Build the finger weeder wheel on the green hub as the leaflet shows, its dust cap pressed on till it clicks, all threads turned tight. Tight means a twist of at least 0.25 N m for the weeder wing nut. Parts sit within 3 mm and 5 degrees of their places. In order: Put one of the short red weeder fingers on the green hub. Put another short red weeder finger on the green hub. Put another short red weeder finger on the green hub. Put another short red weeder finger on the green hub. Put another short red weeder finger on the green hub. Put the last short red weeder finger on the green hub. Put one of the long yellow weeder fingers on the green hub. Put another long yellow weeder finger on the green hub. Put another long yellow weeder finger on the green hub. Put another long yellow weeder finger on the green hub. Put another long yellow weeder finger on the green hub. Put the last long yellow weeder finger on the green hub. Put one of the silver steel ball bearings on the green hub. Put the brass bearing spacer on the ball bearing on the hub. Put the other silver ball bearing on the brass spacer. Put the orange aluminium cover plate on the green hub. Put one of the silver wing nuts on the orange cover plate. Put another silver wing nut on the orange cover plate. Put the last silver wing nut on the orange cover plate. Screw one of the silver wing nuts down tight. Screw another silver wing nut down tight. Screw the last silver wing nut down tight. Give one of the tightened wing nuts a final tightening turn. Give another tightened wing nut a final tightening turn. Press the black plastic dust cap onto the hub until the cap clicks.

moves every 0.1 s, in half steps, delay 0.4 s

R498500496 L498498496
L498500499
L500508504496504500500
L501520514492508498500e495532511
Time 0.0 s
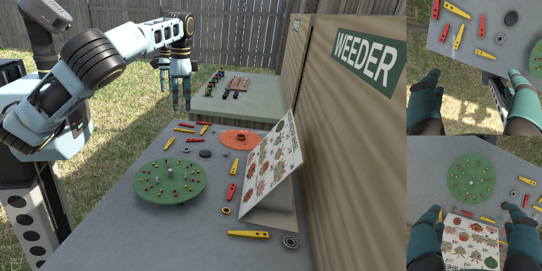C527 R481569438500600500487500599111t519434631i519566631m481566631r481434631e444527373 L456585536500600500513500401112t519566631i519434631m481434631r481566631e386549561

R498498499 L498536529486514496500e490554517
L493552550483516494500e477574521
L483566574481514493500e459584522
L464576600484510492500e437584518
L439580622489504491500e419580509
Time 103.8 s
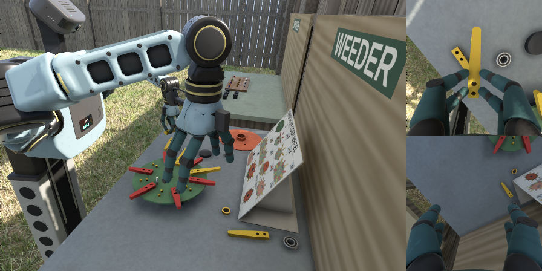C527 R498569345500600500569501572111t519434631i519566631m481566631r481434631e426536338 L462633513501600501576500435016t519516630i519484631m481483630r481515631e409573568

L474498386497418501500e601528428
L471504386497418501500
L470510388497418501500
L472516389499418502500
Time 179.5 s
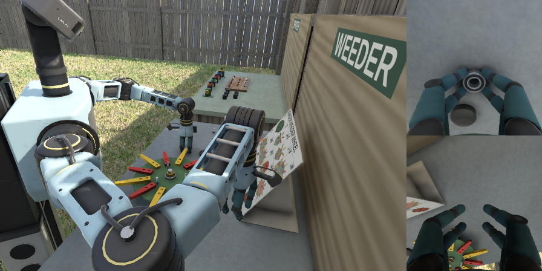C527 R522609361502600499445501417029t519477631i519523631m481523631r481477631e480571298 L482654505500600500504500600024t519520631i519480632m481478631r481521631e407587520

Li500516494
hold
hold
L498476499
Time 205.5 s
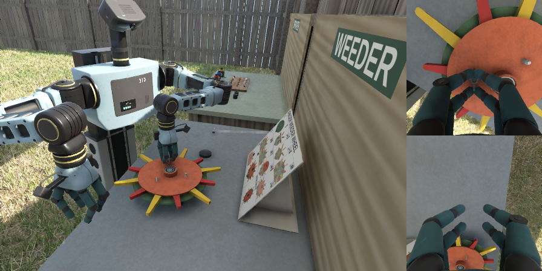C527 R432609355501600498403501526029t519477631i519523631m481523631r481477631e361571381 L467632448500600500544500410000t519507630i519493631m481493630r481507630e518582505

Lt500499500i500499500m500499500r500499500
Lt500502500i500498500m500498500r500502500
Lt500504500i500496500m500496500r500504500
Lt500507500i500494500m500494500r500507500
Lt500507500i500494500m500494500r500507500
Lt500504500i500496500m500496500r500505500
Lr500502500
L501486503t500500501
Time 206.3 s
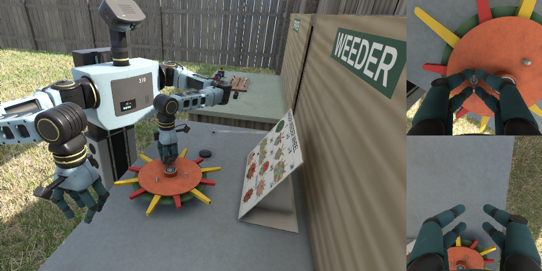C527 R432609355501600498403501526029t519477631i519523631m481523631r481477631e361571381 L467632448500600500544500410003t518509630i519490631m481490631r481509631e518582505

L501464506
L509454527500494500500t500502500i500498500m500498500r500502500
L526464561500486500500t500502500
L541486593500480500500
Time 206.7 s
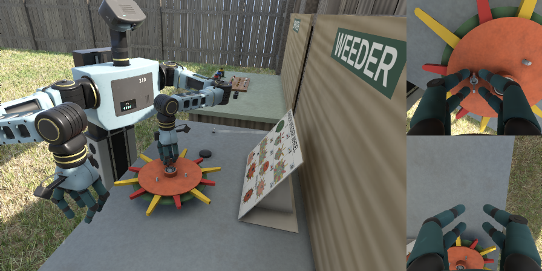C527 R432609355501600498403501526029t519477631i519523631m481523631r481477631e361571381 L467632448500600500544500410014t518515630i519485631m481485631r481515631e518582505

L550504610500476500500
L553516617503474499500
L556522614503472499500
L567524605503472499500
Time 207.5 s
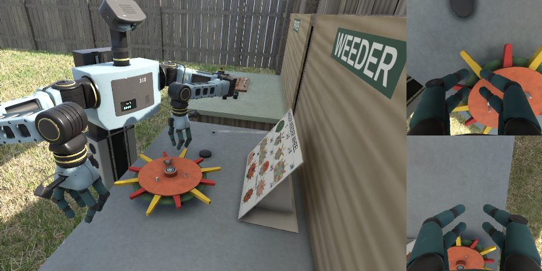C527 R432609355501600498403501526029t519477631i519523631m481523631r481477631e361571381 L479628471500600499561499420018t518517631i519483631m481483631r481517631e526580531

L593518590501476498500
L584516596501478498500
L574516604501480498500
L564516610501482498500
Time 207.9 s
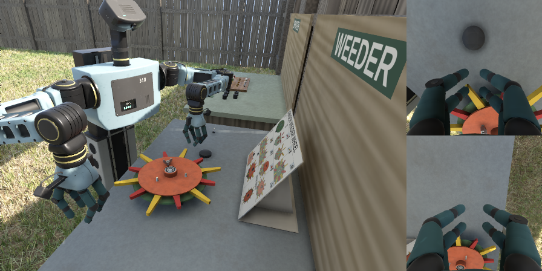C527 R432609355501600498403501526029t519477631i519523631m481523631r481477631e361571381 L497633488499600500575500434018t518517631i519483631m481483631r481517631e522579563

L554516615501482498500
L542514619503480499500
L532514623503480499500e400466575
L520516625501480498500e392472565
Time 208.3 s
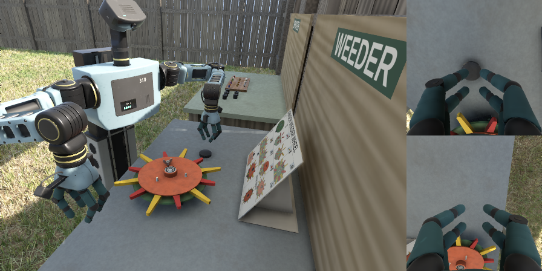C527 R432609355501600498403501526029t519477631i519523631m481523631r481477631e361571381 L510635502499600499582500443018t518517631i519483631m481483631r481517631e513576579

L510516626501480498500
L496518624501478498500
L485520624503474499500
L481518611502474501500
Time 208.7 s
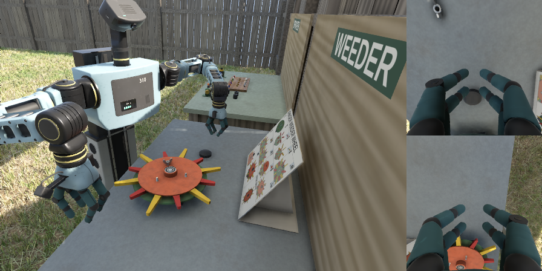C527 R432609355501600498403501526029t519477631i519523631m481523631r481477631e361571381 L519638523499600500589501454018t518517631i519483631m481483631r481517631e496569595

L483516588502478501500
L488510558500486500500
L494506529
hold
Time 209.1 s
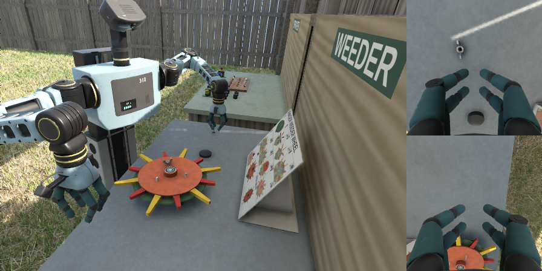C527 R432609355501600498403501526029t519477631i519523631m481523631r481477631e361571381 L520642546500600499594500466018t518517631i519483631m481483631r481517631e475564604

L499500502
hold
hold
hold
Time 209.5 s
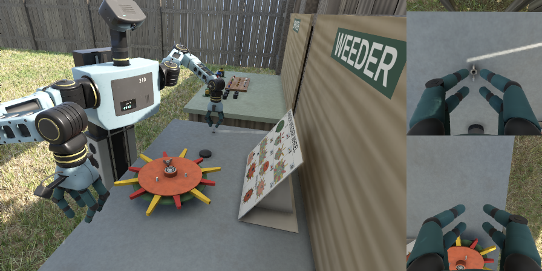C527 R432609355501600498403501526029t519477631i519523631m481523631r481477631e361571381 L517644558500600499597500476018t518517631i519483631m481483631r481517631e465560605

hold
L498500499
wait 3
L497514501
L497530501t500495500i500505500m500505500r500495500
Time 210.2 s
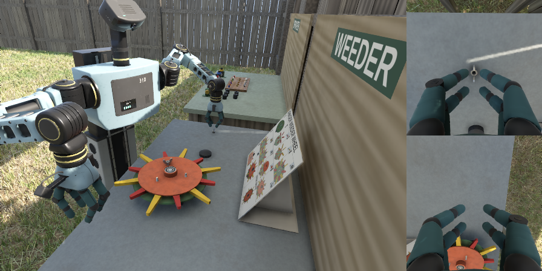C527 R432609355501600498403501526029t519477631i519523631m481523631r481477631e361571381 L517644558500600500597500476018t518517631i519483631m481483631r481517631e465560605

L499542502e519510500
L499540502t500495500i500505500e520514498
L499528502t500495500i500505500m500505500r500495500
Lt500495500i500505500m500505500r500495500
Lt500495500i500505500
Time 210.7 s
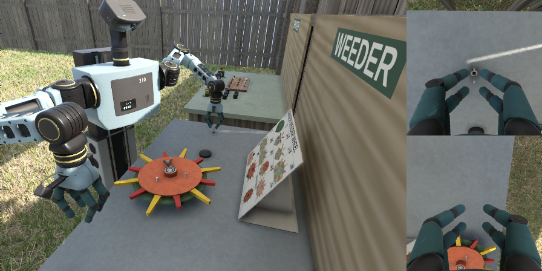C527 R432609355501600498403501526029t519477631i519523631m481523631r481477631e361571381 L517648558500600500597500476014t518515631i519485631m481485631r481516631e467560605

Lt500495500i500505500m500505500r500495500
Lt500500499i500500499m500502500r500498500
L497494501t500492496i500512494m500511495r500489495
L498474499t500485491i500524486m500522487r500478487
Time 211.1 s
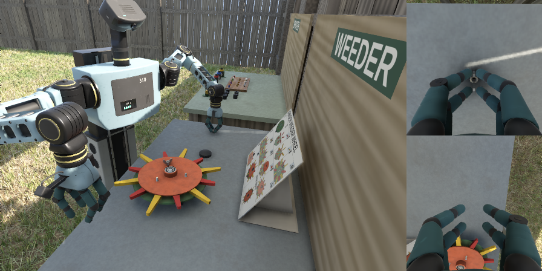C527 R432609355501600498403501526029t519477631i519523631m481523631r481477631e361571381 L517652558500600500597500476003t518509631i519490631m481490631r481510631e469562605

L501452491t500479488i500531480m500530480r500470480
L508442460t500481489i500530481m500528481r500472481
L515446425
L520460395r500473482
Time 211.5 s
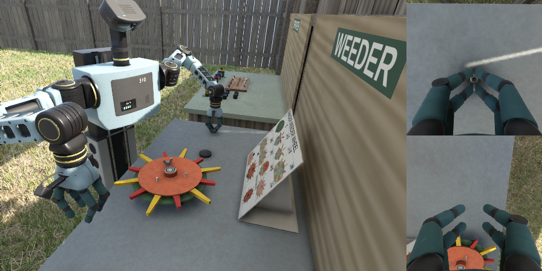C527 R432609355501600498403501526029t519477631i519523631m481523631r481477631e361571381 L517652558500600500597500476001t518508631i519491631m481492631r481509631e469561605

L516470378
L506478372
L492478371
L478480371
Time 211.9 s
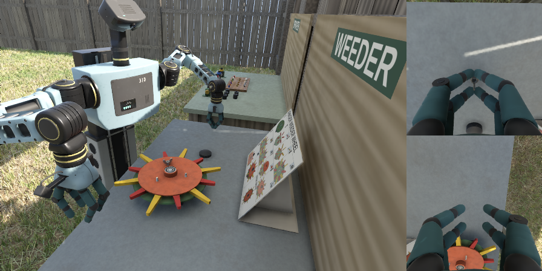C527 R432609355501600498403501526029t519477631i519523631m481523631r481477631e361571381 L518643552500600500597500476000t518506630i519492630m481493630r481507630e470562605

L467478374
L455480378
L445478384
L433478388e586526391
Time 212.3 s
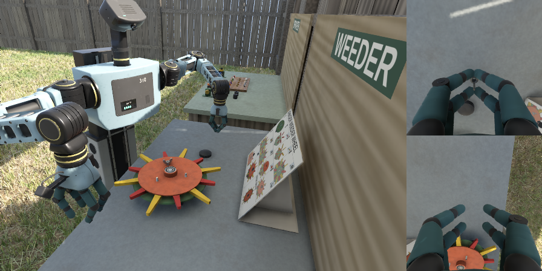C527 R432609355501600498403501526029t519477631i519523631m481523631r481477631e361571381 L520638526500600500597500476000t519506630i519492630m481493630r481507630e496569595

L425478393e577518378
L430480392
L437482389
L448484381
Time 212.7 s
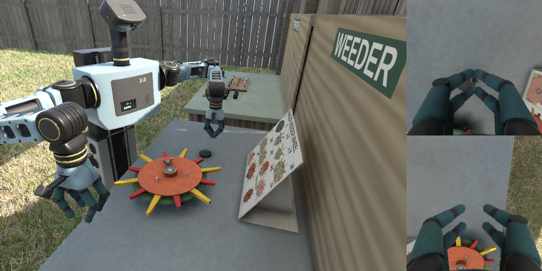C527 R432609355501600498403501526029t519477631i519523631m481523631r481477631e361571381 L513635507500600500597500476000t518506630i519492630m481493630r481507630e510575583

L459484376
L465486373
L468488372
L467492374
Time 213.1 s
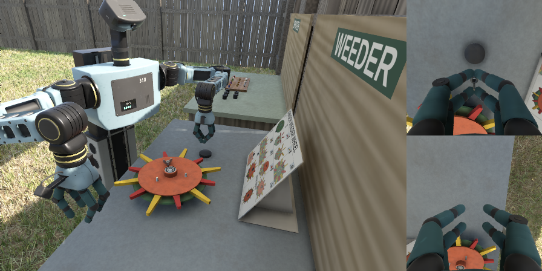C527 R432609355501600498403501526029t519477631i519523631m481523631r481477631e361571381 L501631487500600501597500476000t518506630i519492630m481493630r481507630e523578560

L467494374
L470498373
L470498376
L474500393
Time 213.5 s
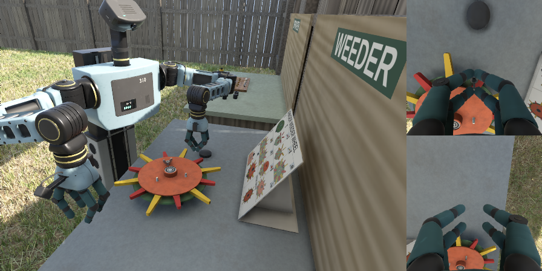C527 R432609355501600498403501526029t519477631i519523631m481523631r481477631e361571381 L494628461500600501597500476000t518506630i519492630m481493630r481507630e526580527

L480500417
L490500452
hold
hold
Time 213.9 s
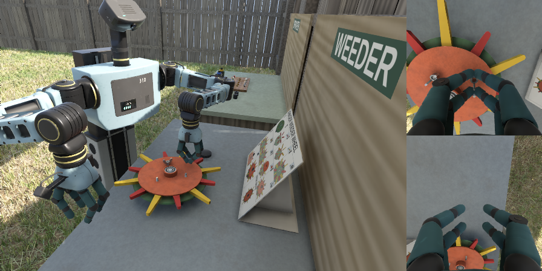C527 R432609355501600498403501526029t519477631i519523631m481523631r481477631e361571381 L488628441500600501597501476000t518506630i519492630m481493630r481507630e520580510

hold
hold
hold
hold
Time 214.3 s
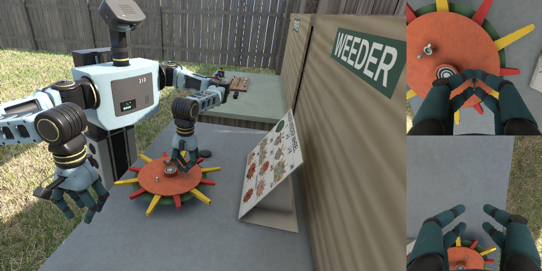C527 R432609355501600498403501526029t519477631i519523631m481523631r481477631e361571381 L485628429500600500597500476000t518506630i519492630m481493630r481507630e515579500

hold
L502498504
hold
hold
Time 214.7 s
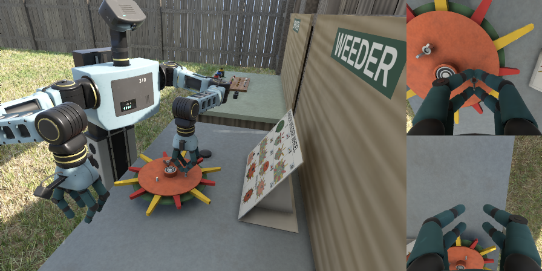C527 R432609355501600498403501526029t519477631i519523631m481523631r481477631e361571381 L486628429500600500597500476000t519506630i519492630m481493630r481507630e515579500

L500500504
hold
hold
L500506504
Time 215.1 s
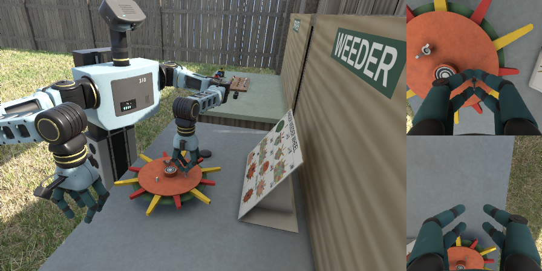C527 R432609355501600498403501526029t519477631i519523631m481523631r481477631e361571381 L486628430500600500597500476000t518506630i519492630m481493630r481507630e515579500

L500514504
L500522504t500482491m500528481r500472482
L500524504
hold
L500510504
hold
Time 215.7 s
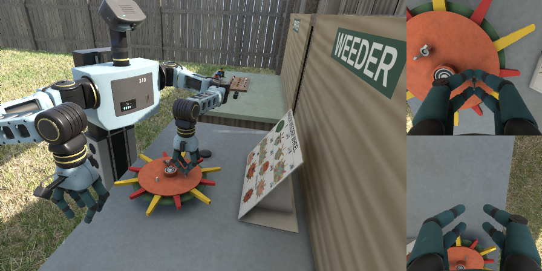C527 R432609355501600498403501526029t519477631i519523631m481523631r481477631e361571381 L486630430500600500597500476000t518506630i519492630m481493630r481507630e515580501

hold
Lt500486493i500523487m500522487r500478487
Lt500495498i500508497m500508497r500492497
Lt500501500i500499500m500499500r500501500
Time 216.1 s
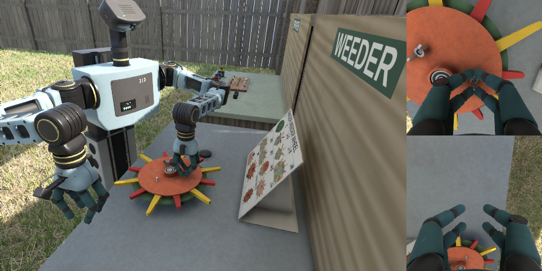C527 R432609355501600498403501526029t519477631i519523631m481523631r481477631e361571381 L486632430500600500597500476000t518507631i519492631m481493631r481508631e515581501

Lt500503500i500497500m500497500r500503500
Lt500505500i500495500m500495500r500505500
Lt500507500i500493500m500493500r500507500
Li500495500
Lr500503500
L501494503m500499500
L502474504
L507454511500504500500t500502500i500498500m500498500r500502500
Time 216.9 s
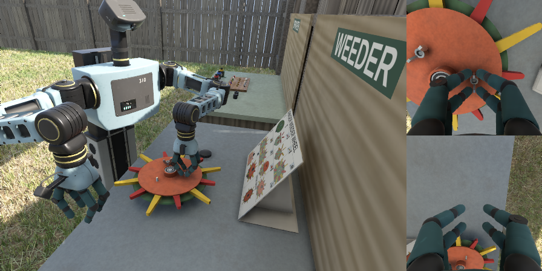C527 R432609355501600498403501526029t519477631i519523631m481523631r481477631e361571381 L486632430500600500597500476008t518512631i519488631m481488631r481512631e515581501

L532450536500516500500
L559460564500530500500
L581478585500540500500
L590490595500546500500
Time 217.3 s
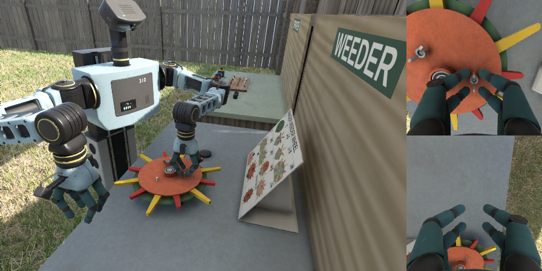C527 R432609355501600498403501526029t519477631i519523631m481523631r481477631e361571381 L486631430500600500597500476015t518515631i519485631m481485631r481515631e516580501

L592498599503548499500
L590502598503548499500
L590504598503546499500
L590506598500546500500
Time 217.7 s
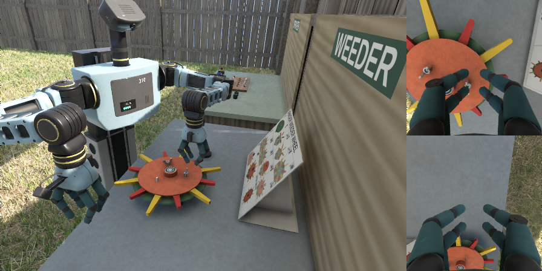C527 R432609355501600498403501526029t519477631i519523631m481523631r481477631e361571381 L495624439500600499592500462018t518517631i519483631m481483631r481517631e521577511

L592508599500546500500
L590510598500548500500
L591514596503546499500
L590516595501546498500
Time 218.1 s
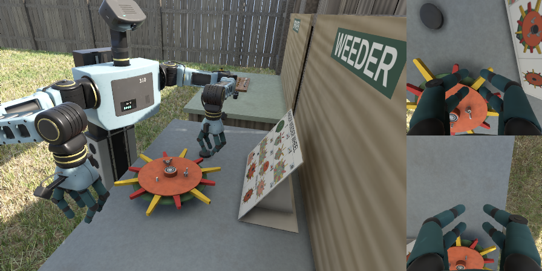C527 R432609355501600498403501526029t519477631i519523631m481523631r481477631e361571381 L511624456500600500578500437018t518517631i519483631m481483631r481517631e526577531

L590518595501546498500
L590520595501546498500e479490572
L590522595501546498500
L588522594501546498500
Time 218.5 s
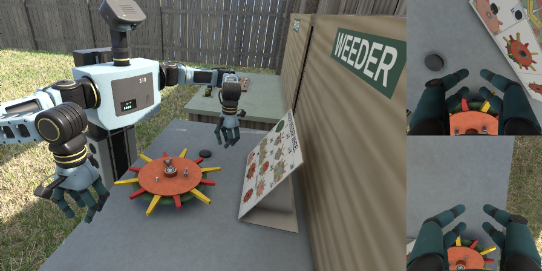C527 R432609355501600498403501526029t519477631i519523631m481523631r481477631e361571381 L528626473499600499556500417018t518517631i519483631m481483631r481517631e526577549

L588524594501546498500
L588524594501546498500
L588524594501546498500
L588524594501546498500
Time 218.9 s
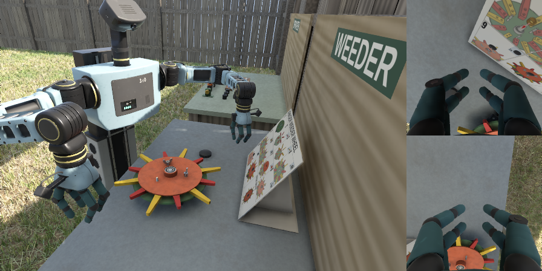C527 R432609355501600498403501526029t519477631i519523631m481523631r481477631e361571381 L544629489500600500531500405018t518517631i519483631m481483631r481517631e522576563

L588524594501546498500
L586524593501546498500
L586526593501546498500
L587526591499546497500
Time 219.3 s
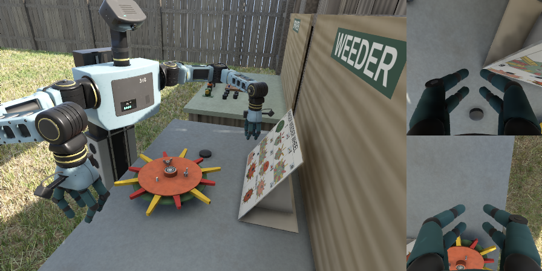C527 R432609355501600498403501526029t519477631i519523631m481523631r481477631e361571381 L562634508499600500499500400018t518517631i519483631m481483631r481517631e518576572

L589524592499548497500
L587524588501546498500
L572520577501540498500
L556516558501530498500
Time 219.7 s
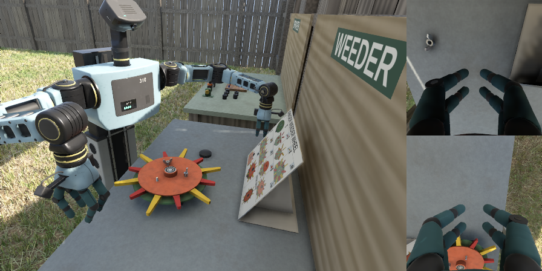C527 R432609355501600498403501526029t519477631i519523631m481523631r481477631e361571381 L578639525499600500471500404018t518517631i519483631m481483631r481517631e518578571

L533508534501518498500
L515502514
hold
hold
